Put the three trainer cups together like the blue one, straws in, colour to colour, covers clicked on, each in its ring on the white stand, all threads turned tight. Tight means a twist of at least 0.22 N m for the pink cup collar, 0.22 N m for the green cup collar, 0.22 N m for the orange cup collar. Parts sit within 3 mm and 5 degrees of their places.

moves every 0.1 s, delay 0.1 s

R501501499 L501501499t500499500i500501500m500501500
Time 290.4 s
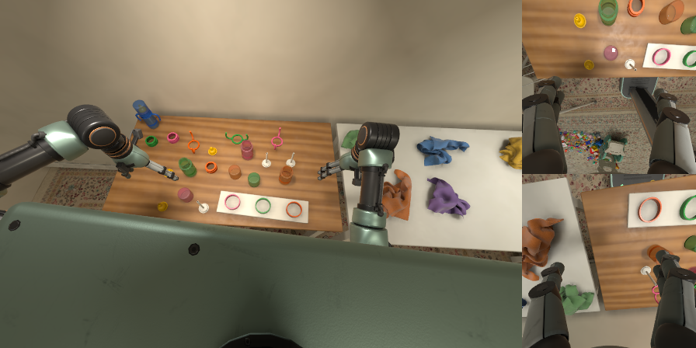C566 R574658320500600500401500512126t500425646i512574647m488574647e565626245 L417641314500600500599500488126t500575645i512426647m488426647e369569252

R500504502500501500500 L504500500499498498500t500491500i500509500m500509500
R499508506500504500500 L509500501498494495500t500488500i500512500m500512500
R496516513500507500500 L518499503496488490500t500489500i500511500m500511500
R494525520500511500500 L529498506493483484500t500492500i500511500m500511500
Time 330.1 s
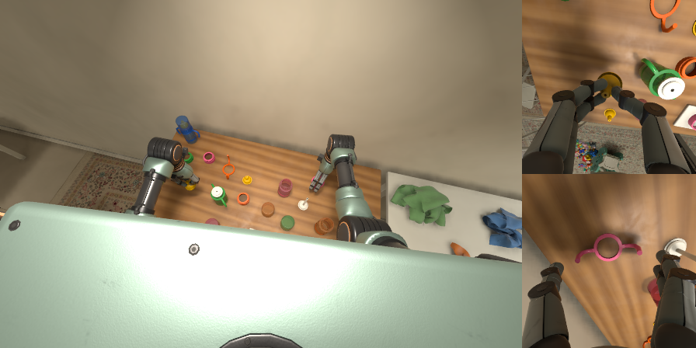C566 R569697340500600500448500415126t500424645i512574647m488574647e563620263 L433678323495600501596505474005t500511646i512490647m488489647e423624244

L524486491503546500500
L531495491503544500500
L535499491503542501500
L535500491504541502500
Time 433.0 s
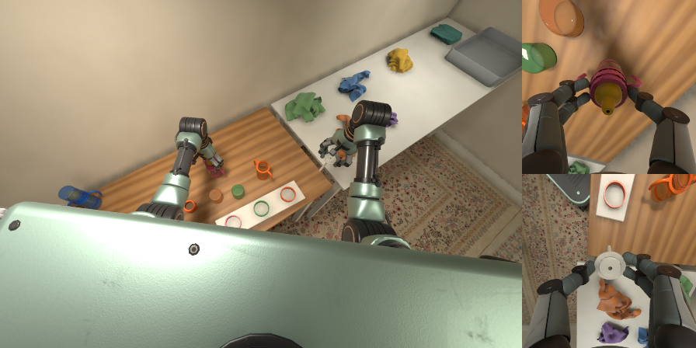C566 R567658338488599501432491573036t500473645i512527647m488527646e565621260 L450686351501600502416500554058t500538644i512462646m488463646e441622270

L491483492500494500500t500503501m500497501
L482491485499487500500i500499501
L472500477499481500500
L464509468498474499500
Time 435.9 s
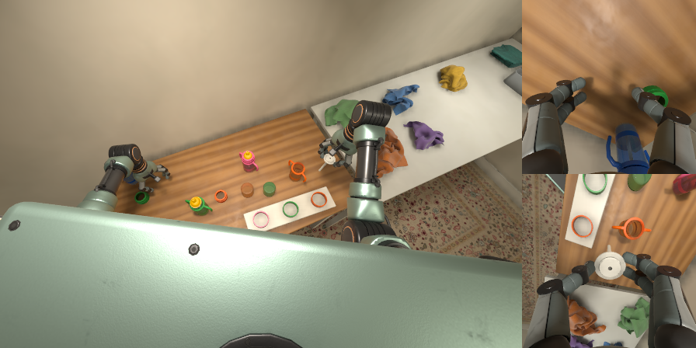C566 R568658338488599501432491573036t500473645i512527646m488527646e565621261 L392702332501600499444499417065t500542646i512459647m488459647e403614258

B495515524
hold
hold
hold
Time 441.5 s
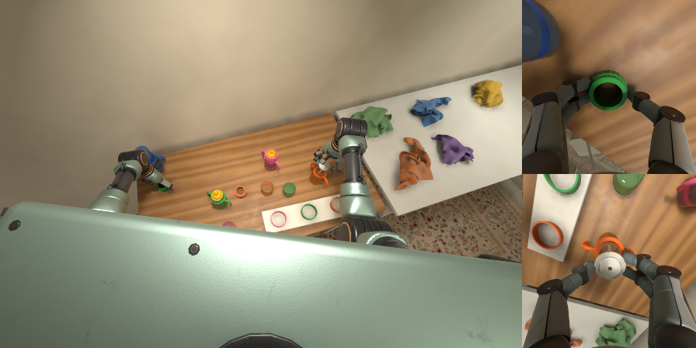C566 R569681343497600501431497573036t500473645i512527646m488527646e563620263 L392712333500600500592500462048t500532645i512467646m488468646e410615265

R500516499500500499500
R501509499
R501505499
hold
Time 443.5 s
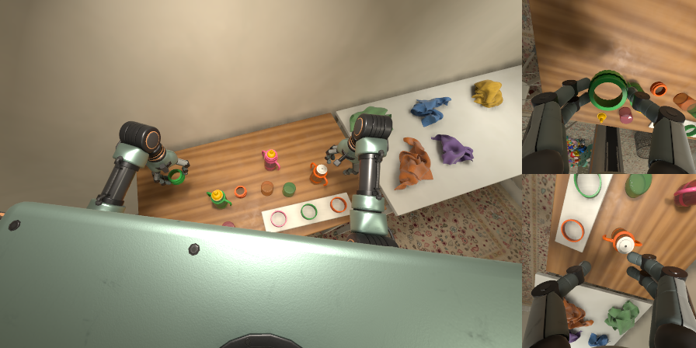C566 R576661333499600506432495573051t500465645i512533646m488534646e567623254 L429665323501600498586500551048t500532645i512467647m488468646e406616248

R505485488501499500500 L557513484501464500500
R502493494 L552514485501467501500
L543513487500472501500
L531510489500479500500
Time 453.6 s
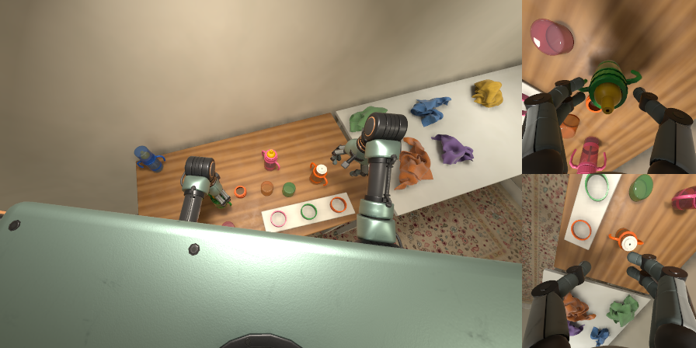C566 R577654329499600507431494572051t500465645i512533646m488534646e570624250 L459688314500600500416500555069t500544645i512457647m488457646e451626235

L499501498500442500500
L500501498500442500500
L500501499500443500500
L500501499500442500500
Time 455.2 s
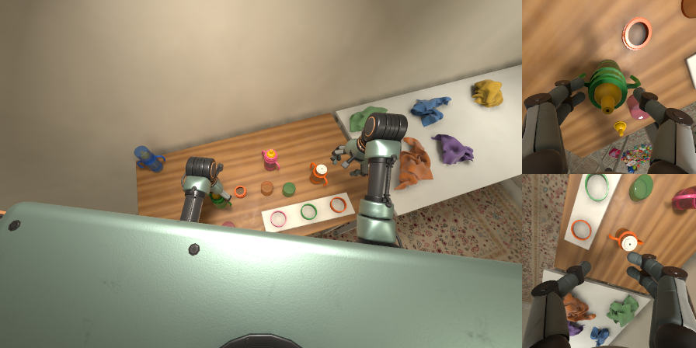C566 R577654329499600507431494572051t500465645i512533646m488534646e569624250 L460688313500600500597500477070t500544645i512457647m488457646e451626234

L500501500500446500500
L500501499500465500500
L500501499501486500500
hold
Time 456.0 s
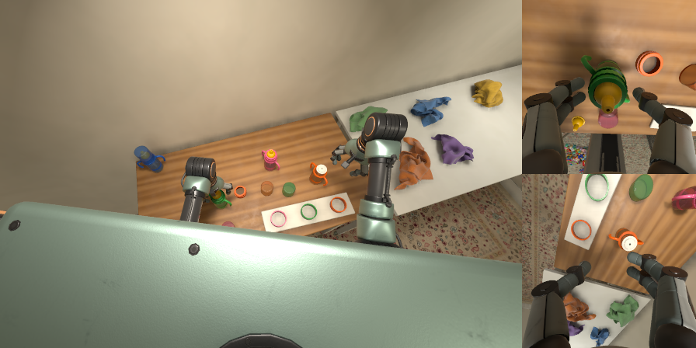C566 R577654329499600507431494572051t500465645i512533646m488534646e569624250 L460688313500600500596500529066t500542645i512459647m488459646e451626234

L500501499500502500500t500496500i500503500m500503500
L500501499500502500500t500490498i500507498m500507499
L500502499500505500500t500476493i500518496m500518496
L500504499500523500500t500463485i500529491m500529491
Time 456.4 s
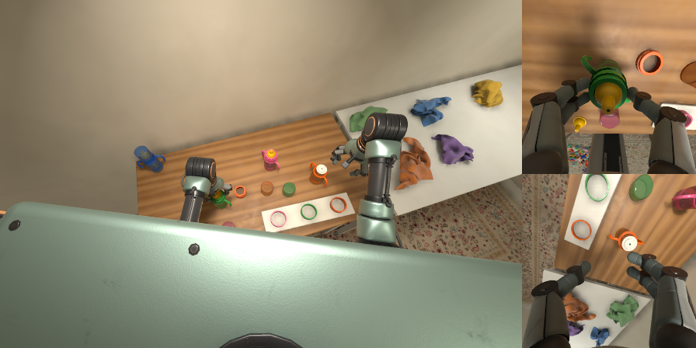C566 R577654329499600507431494572051t500465645i512533646m488534646e569624250 L460689313500600500597500524048t500532645i512467646m488467646e451626234

L500505498500543500500t500463484i500530490m500530490
L499507497500554500500t500462484i500532490m500532490
L499509497500559500500t500463484
L499511496499561500500
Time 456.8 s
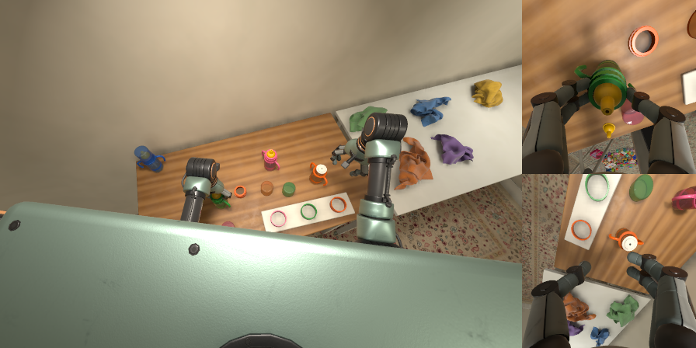C566 R577655329499600507431494572051t500465645i512533646m488534646e569624251 L460689314500600501589501455046t500531644i512468646m488468646e451626235

L499513496499560500500
L499515496499560500500
L498517496499559500500
L498519496498560500500
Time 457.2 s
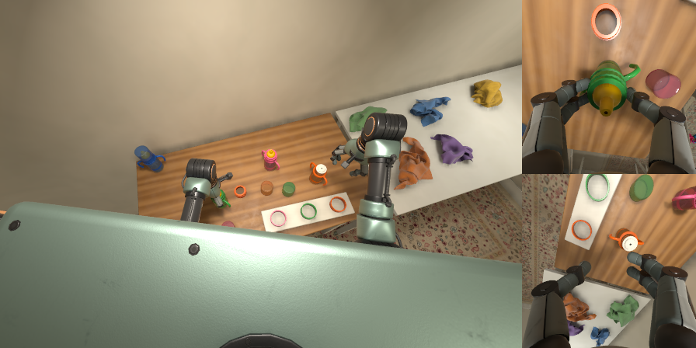C565 R577655329499600507431494572051t500465645i512533646m488534646e569624251 L459690314499600502533502406046t500530644i512467646m488467646e451626235

L498521495498560500500
L499521495498560500500
L498521495497561501500
L498520495497559501500
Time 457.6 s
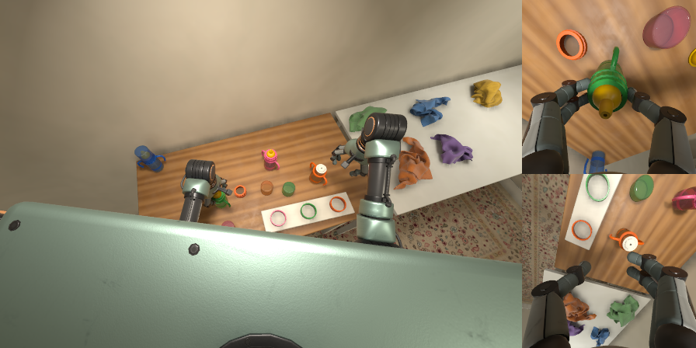C565 R577655329499600507431494572051t500465645i512533646m488534646e569624252 L459690315500600503450503414046t500531644i512468645m488468645e450626235

L498520495497560501500
L498520495497560501500
L499520495497557501500
L499520495497545501500
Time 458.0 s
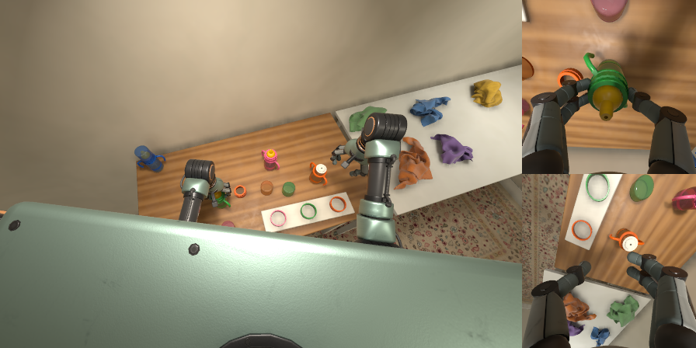C565 R577655329499600507431494572051t500465645i512533646m488534646e569624252 L459691315501600502400501491046t500532644i512469645m488469645e449626235

L498520495497532501500
L499519495498524501500i500529492m500529492
L499519495498522502500
L499519495498522502500
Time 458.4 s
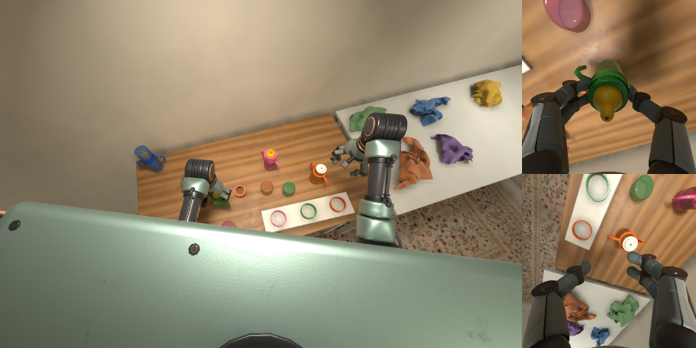C565 R577654329499600507431494572051t500465645i512533646m488534646e569624252 L459691315501600502405500531046t500532644i512469645m488469645e449626236

L498519495498522501500
L498519495498522501500
L499519495498521501500
L499502501500496500500
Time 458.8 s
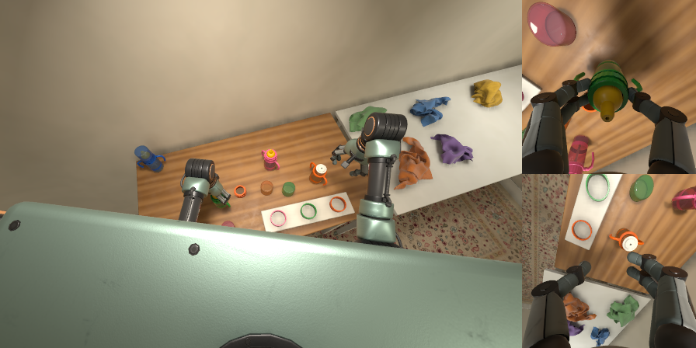C565 R577654329499600507431494572051t500465645i512533646m488534646e569624252 L459691315501600502418500558046t500532644i512469645m488469645e449626236

hold
hold
Li500531490m500531490
hold
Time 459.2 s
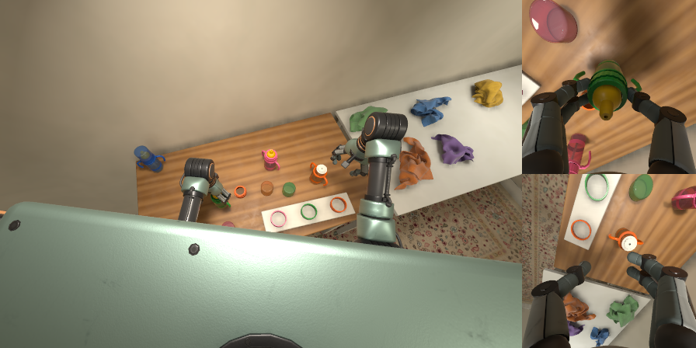C566 R577654329499600507431494572051t500465645i512533646m488534646e570624251 L459690314502600501413501549046t500531644i512468646m488468646e450626235

L500501499500500500500
hold
hold
hold
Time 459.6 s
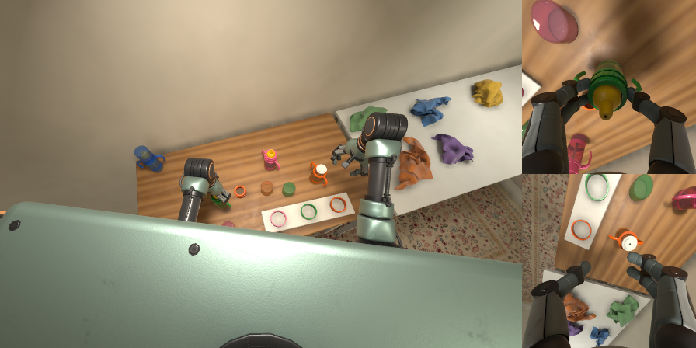C566 R577654329499600507431494572051t500465645i512533646m488534646e569624250 L459690314502600501413501549046t500531644i512468646m488468646e449626235

hold
L499503499t500466487i500528492m500528492
L498504499501501501500t500484496i500513498m500513498
L498504499501500501500t500501500i500500501m500500501
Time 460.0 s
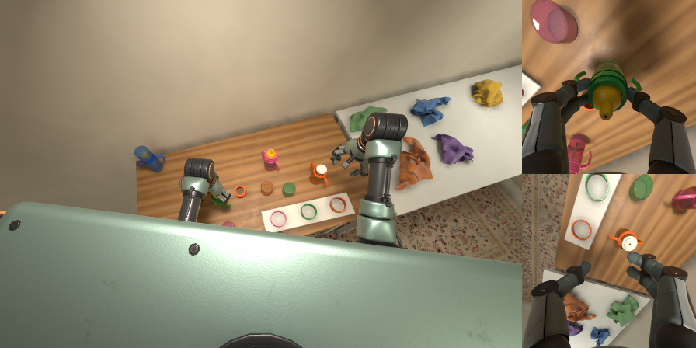C566 R577654329499600507431494572051t500465645i512533646m488534646e569624250 L459690314502600502413501549047t500532644i512468646m488468646e449626235

Lt500502500i500498500m500498500
L499501499t500502500i500497500m500497500
L499497499t500503500i500497500m500497500
L499489499t500506500i500494500m500494500
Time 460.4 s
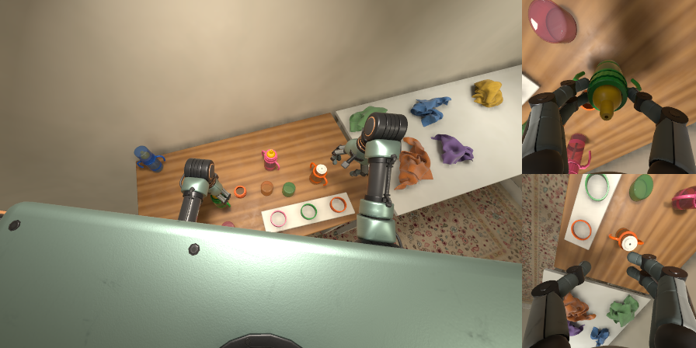C566 R577654329499600507431494572051t500465645i512533646m488534646e569624250 L459690314501600502413500549052t500534644i512465646m488465646e449626234

L500483499t500506501
L499481496i500497500m500497500
L498482492499500500500t500496501i500505500m500505500
L495488483499500499500t500488501i500512501m500512501
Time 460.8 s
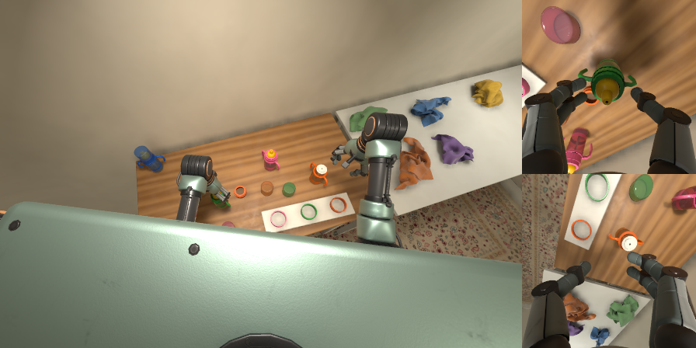C566 R577654329499600507431494572051t500465645i512533646m488534646e569624250 L459682313501600502413500549061t500540645i512461646m488461646e450626233

L493497473499500499500t500488500m500512500
L490506460498500498500t500488500i500512500m500512500
L489511451498500497500t500495499i500503499m500503499
L488515448498500497500t500484495i500513497m500512497
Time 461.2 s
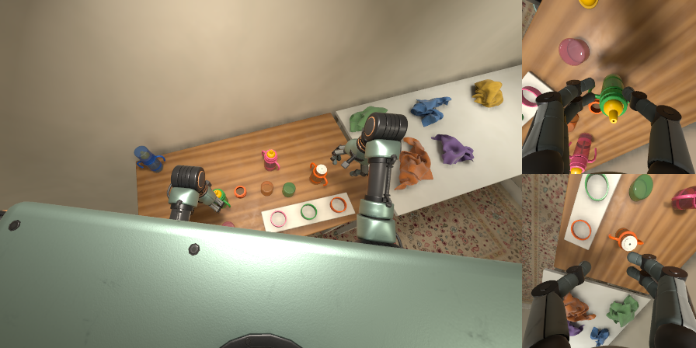C566 R577654329499600507431494572051t500465645i512533646m488534646e569624250 L456682300503600500413503549036t500527645i512473647m488474647e446624223

L489518448498500497500t500499500i500501500m500501500
L490524450497500496500t500487496i500511498m500510498
L491528453497500496500t500504502i500499501m500499501
L492530459498500497500t500494499i500505499m500505499
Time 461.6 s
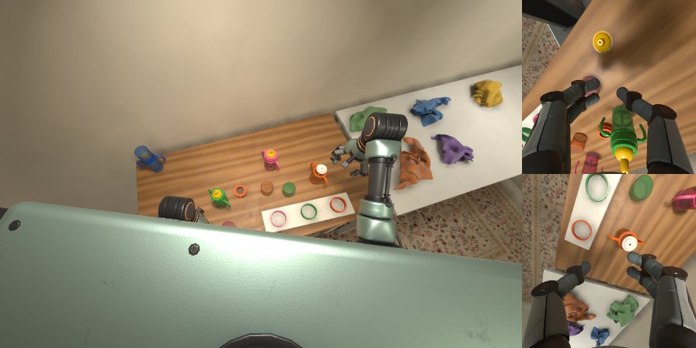C566 R577654329499600507431494572051t500465645i512533646m488534646e570624251 L451692277509599496413510549018t500516643i512482645m488481645e434615203

L493528465498499497500t500507503i500496502m500497502
L494521475i500497501
L496514484499499499500
L498507492
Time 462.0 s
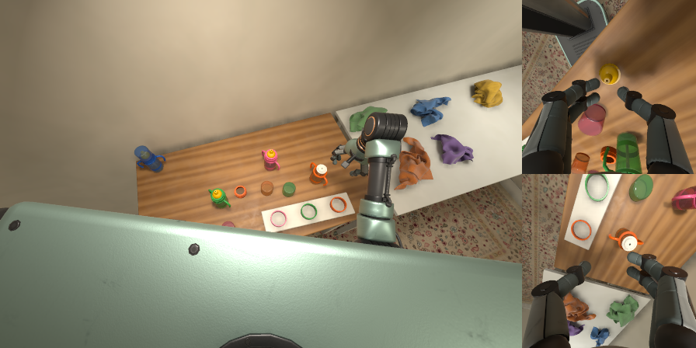C566 R577654329499600507431494572051t500465645i512533646m488534646e570624251 L449700266512599494413514547026t500522645i512479646m488479647e431611198

hold
L500501499
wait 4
L501501499
hold
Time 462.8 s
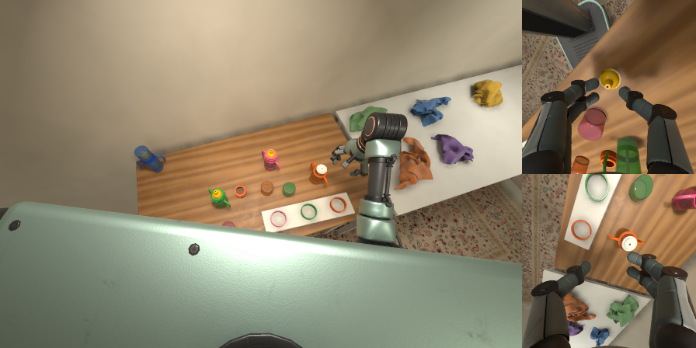C566 R577654329499600507431494572051t500465645i512533646m488534646e570624251 L449701265512599493413514547028t500523646i512478646m488478647e430610198

hold
R500501499
hold
L500503499
L500506499500500499500
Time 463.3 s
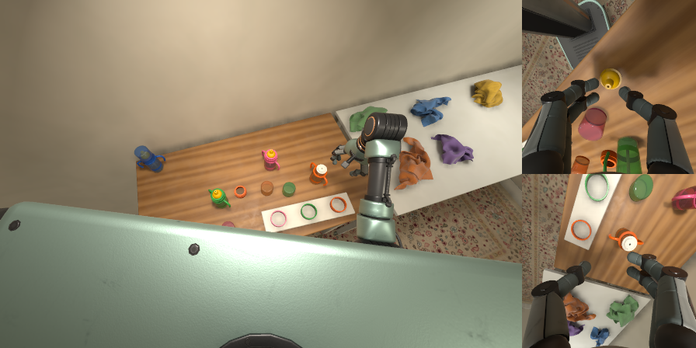C566 R577654329499600507431494572051t500465645i512533646m488534646e570624251 L449701265512599493413514547028t500523646i512478646m488478647e431610198

L501510500
L500515500
L500517500t500494500i500505500m500506500
L500514500
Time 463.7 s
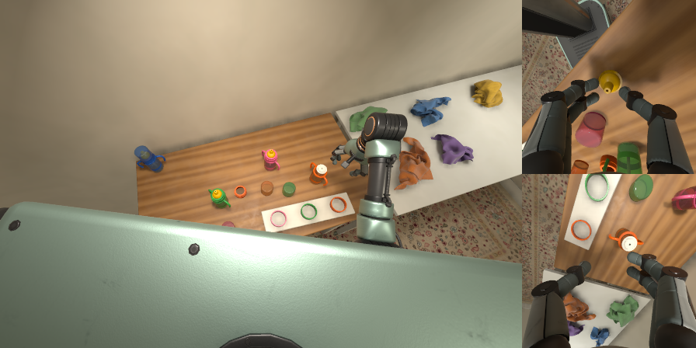C566 R577655329499600507431494572051t500465645i512533646m488534646e570624251 L449706265513599493413515547027t500523646i512478646m488478647e431611199

L501509500t500494500m500506500
L500504499t500494500i500505500m500506500
L500502499t500494500i500505500m500506500
Lt500494500i500505500m500506500
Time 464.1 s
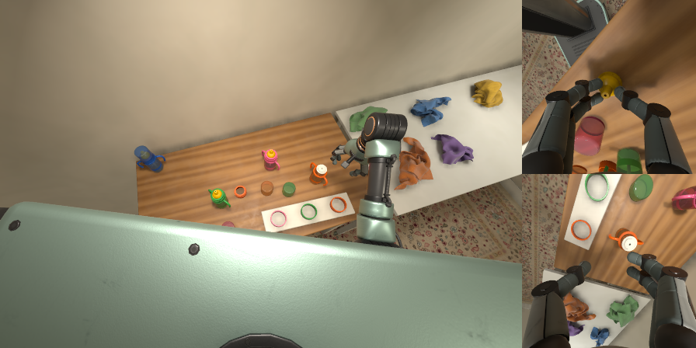C566 R577655329499600507431494572051t500465645i512533646m488534646e569624251 L449709265513599493413515547013t500515646i512484647m488486647e432613200

Lt500494500i500505500m500501500
Lt500494499i500505500
Lt500498499i500501500m500503499
Lt500495497i500503498m500506498
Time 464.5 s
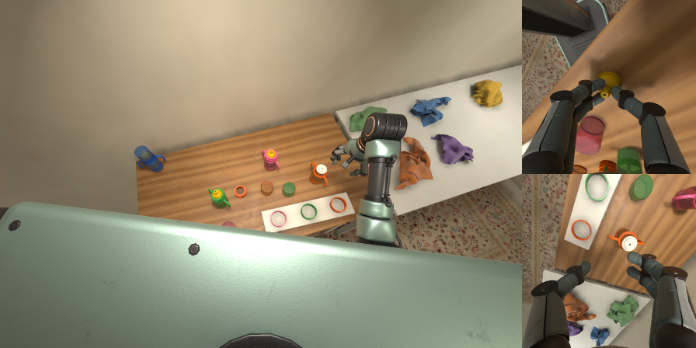C566 R577655329499600507431494572051t500465645i512533646m488534646e569624251 L449708265513599493413515547007t500511646i512487647m488487647e432613200

Lt500494497i500505498m500507498
L500500500
L500495501
L501488506
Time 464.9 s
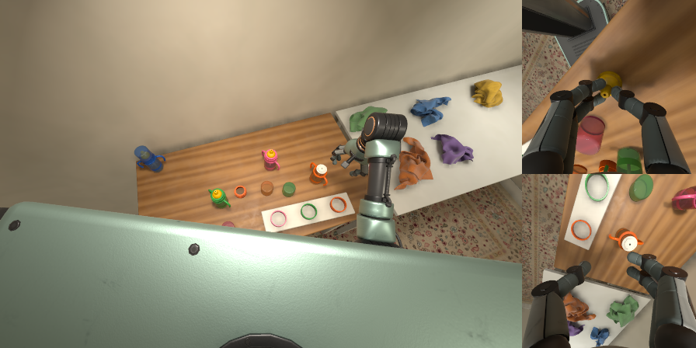C566 R577655329499600507431494572051t500465645i512533646m488534646e570624251 L449707265513599493413515547006t500511646i512488647m488489647e432612200

L503479514m500504498
L505470524499500499500
L507462532
L508455537
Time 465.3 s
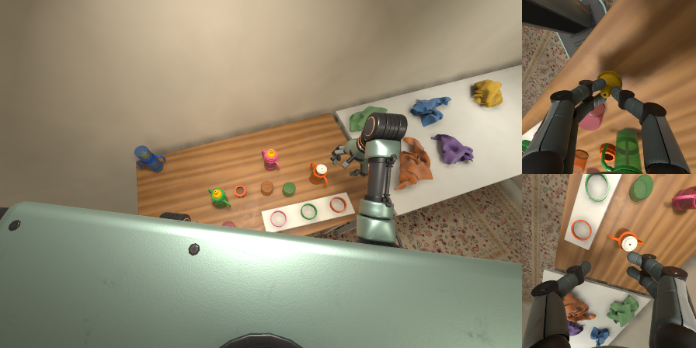C566 R577654329499600507431494572051t500465645i512533646m488534646e570624251 L451695275514599493413516547006t500511646i512488647m488489647e431615204

L508452537
L507452537
L506455537500501501500
L506464540501501501500
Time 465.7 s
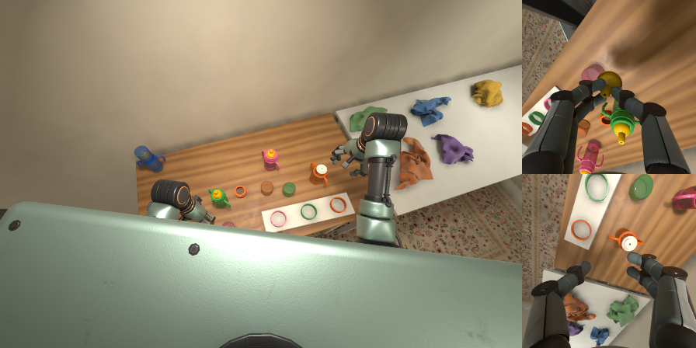C566 R577655329499600507431494572051t500465645i512533646m488534646e570624250 L454674291513599493413515547006t500511646i512488647m488489647e432621217

L508474546
L509486552501500500500
L511495559
L511501562
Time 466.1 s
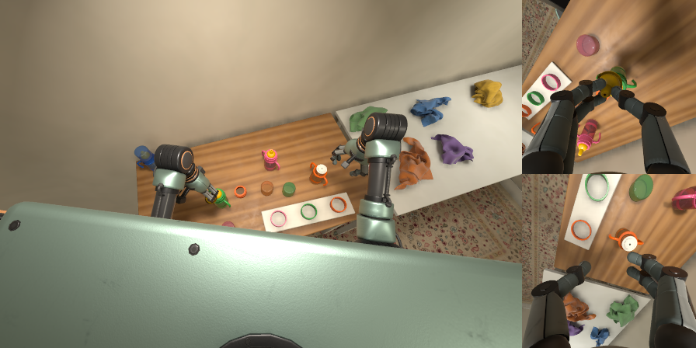C566 R577654329499600507431494572051t500465645i512533646m488534646e569624250 L458667313513599494413514548006t500511646i512488647m488489647e439627240

L512504563500501500500
L511504558500502500500
L510503552
L508502540500501500500
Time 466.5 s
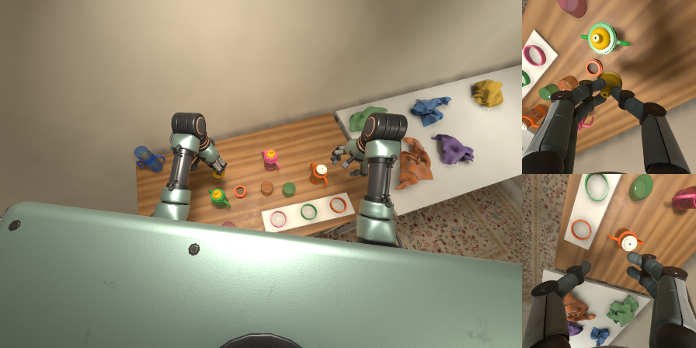C566 R577655328499600507431494572051t500465645i512533646m488534646e569624250 L462668338513599492414515549006t500511646i512488647m488489647e445624264

L506501527
L503501515
L501500505
L500500500
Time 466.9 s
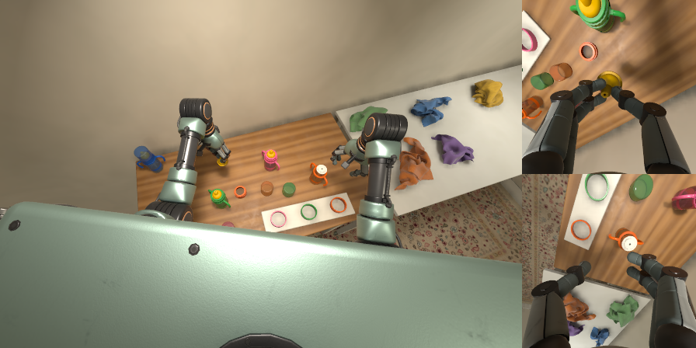C566 R577655328499600507431494572051t500465645i512533646m488534646e569624249 L464668346513599492415515550006t500511646i512488647m488489647e447622272

hold
hold
B500498500
L500501499 B501491500
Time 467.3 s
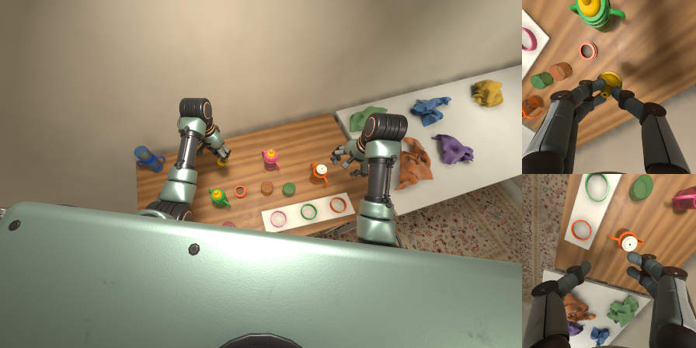C566 R577654328499600507431494572051t500465645i512533646m488534646e569624250 L464668346513599492414515550006t500511646i512488647m488489647e447622272

B502482501
B502472502
B503463502
Lt500493497i500505498m500503499 B504454501
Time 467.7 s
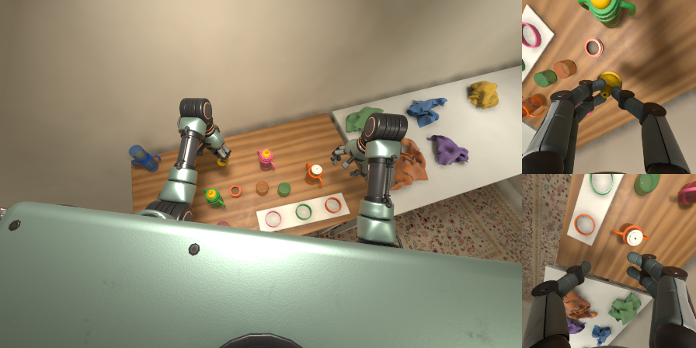C566 R578654328499600507431495572051t500465645i512533646m488534646e571624250 L465668346513599492415515550006t500511646i512488647m488489647e449622272

B504447502
B504440503
B505436503
B506434502
